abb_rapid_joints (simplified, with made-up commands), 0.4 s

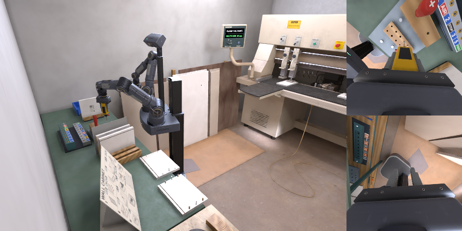R joints 24 -18 -34 133 -26 48 2, 151 -417 157, 0 0 -100, -71 -71 0, 34. L joints -8 46 38 83 -44 78 119, 485 4 209, 1 -1 -100, 89 -46 1, 42. Torso joints 577. Base. Camera 397 1768 946, -26 -86 -43, -96 29 -1
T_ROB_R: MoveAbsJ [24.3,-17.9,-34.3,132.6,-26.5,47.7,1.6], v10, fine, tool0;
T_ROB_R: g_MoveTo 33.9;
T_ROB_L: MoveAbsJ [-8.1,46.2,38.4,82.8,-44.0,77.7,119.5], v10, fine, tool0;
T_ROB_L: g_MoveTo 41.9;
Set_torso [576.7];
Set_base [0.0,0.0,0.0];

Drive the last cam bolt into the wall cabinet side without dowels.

T_ROB_R: MoveAbsJ [24.2,-17.8,-34.2,132.5,-26.4,47.7,1.7], v10, fine, tool0;
T_ROB_L: MoveAbsJ [-8.1,46.7,38.1,82.9,-44.3,77.5,119.6], v10, fine, tool0;
T_ROB_L: g_MoveTo 31.9;
Set_base [0.0,0.1,0.0];
